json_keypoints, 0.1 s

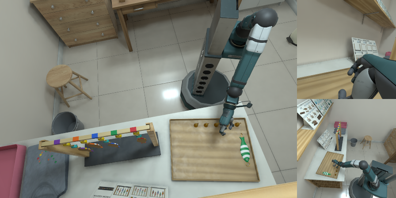R 0 -664 930, 31 -56 -76, -62 -73 29, 26, tips 17 18 107, 16 75 108, 6 43 74. Base. Camera -303 -931 1908, -17 37 -91, 97 20 -10
{"arm": {"points": [-37.4, -596.3, 1021.6, 14.2, -647.4, 923.4, -14.3, -680.8, 936.4], "thumb": [16.6, 18.5, 106.6], "index": [16.2, 75.1, 107.8], "middle": [6.4, 43.4, 74.0]}, "base": [0.0, 0.0, 0.000]}

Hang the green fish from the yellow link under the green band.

{"arm": {"points": [-37.4, -596.4, 1021.6, 14.3, -647.4, 923.4, -14.3, -680.9, 936.5], "thumb": [15.9, 18.5, 106.9], "index": [16.8, 75.3, 107.7], "middle": [6.4, 43.4, 74.1]}, "base": [45.7, -0.1, -0.005]}
